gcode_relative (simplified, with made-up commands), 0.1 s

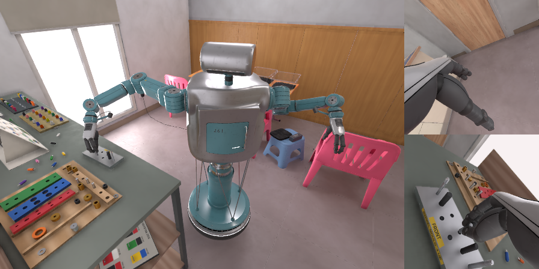R 133 -665 54, 13 0 -99, 99 0 13, 0, tips 15 38 124, 24 52 125, 7 54 125. L 145 540 51, 0 0 -100, -100 0 0, 96, tips 15 12 123, 21 -106 124, 4 -106 125. Base. Camera 951 -137 676, -83 2 -56, 3 100 -1

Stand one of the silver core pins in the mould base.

T1 G91 G1 X0.3 Y-0.5 Z-2.7
